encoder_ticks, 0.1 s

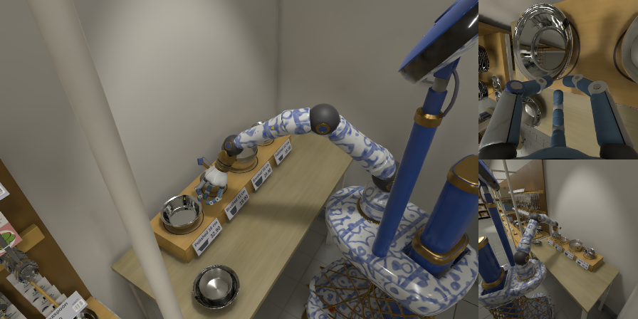R joints -52 41 -10 82 -138 -37 -63, 465 516 168, 11 53 -84, -16 -83 -54, 19, tips 0 -19 146, 15 8 146, -15 9 145. Torso joints 529. Camera -367 872 1107, 65 -41 -65, -57 -82 -5
1457,2512,1932,2980,479,1633,1330,19,0,-19,146,15,8,146,-15,9,145,529

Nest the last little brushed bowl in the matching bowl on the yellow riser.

1436,2474,1970,3069,507,1698,1290,24,0,-20,146,17,9,146,-18,10,146,528
